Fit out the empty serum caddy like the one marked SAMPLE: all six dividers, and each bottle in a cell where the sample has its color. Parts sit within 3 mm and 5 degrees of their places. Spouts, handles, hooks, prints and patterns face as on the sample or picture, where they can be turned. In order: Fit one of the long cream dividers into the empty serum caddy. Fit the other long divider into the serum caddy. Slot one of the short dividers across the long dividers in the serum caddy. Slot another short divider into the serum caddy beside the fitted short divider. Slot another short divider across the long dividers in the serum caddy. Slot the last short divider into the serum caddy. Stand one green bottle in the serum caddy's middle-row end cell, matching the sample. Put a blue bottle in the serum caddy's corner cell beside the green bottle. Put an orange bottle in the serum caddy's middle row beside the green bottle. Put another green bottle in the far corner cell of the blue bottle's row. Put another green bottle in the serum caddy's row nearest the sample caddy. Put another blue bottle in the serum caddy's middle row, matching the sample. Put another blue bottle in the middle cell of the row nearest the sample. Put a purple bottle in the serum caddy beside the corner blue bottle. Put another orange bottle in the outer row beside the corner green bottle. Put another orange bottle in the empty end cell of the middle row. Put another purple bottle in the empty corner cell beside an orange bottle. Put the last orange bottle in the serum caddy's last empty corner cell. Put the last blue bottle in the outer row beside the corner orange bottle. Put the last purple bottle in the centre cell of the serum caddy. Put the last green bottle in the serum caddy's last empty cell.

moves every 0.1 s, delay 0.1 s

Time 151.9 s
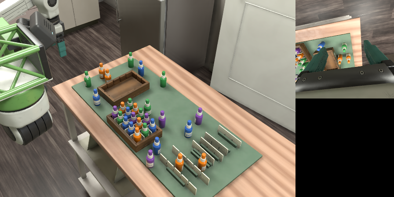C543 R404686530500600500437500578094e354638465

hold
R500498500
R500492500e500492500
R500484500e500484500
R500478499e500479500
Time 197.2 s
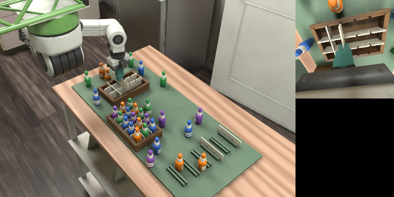C543 R469726529500600500576500565002e389651513

R500509499
R500511500
R500513500
R500516500
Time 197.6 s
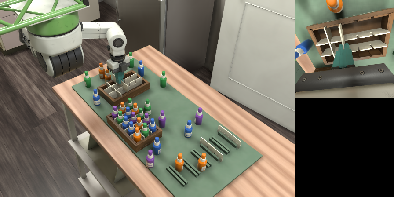C543 R468730529500600500576500566002e389653512

R500517500
R500514500
R500510500
R500506500
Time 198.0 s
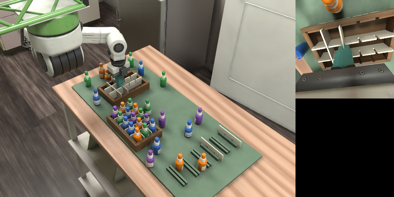C543 R469735529500600500576500566002e390656512

hold
hold
R500501500500500500516
hold
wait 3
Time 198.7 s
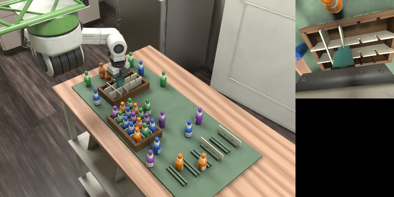C543 R468736529500600500575500566002e390657512

hold
hold
hold
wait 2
R500491500
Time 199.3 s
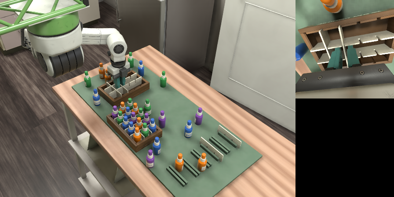C543 R469736529500600500576500566018e390657511

R501482499
R506472494
R514468486
R527471474e520488515
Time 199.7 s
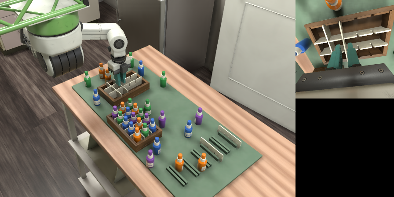C543 R470728527500600500575500566018e390654512

R540480462
R547489456
R548496454
R549499453500501500500
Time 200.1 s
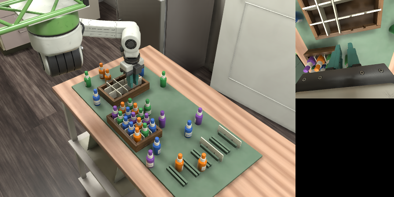C543 R487720511500600500576500566018e403653520

R549500453
R549500453e565513506
R548500454e567511501
R548500454499501500500e568509496
